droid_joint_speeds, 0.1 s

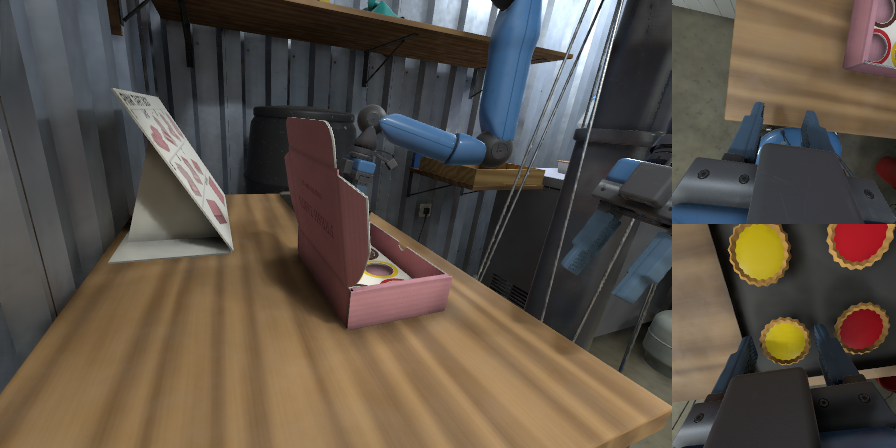R joints 33 -10 115 5 -94 -22, 370 -381 849, 21 -4 -98, -17 -99 0, 68. L joints 2 -14 130 10 -92 -11, 422 190 925, 40 -16 -90, -21 -98 8, 45. Torso joints 718. Base. Camera 834 295 1068, -51 -80 -32, -85 52 7

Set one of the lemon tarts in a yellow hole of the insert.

[0.01, 0.01, -0.03, 0.00, 0.01, -0.01, 0.52, 0.00, 0.00, 0.00, 0.00, 0.00, 0.00, 0.52, 0.000, 0.000, 0.000, 0.00]
